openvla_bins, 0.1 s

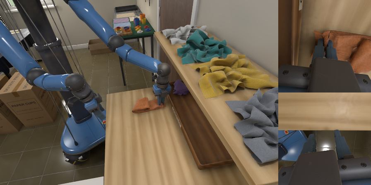R -190 106 771, 32 66 68, 31 60 -74, 44. L 131 60 921, 2 79 61, -97 15 -16, 9. Base. Camera 668, -8 -76 -65

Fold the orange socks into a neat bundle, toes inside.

128 128 128 128 128 128 119 126 124 124 129 132 123 21 128 128 128
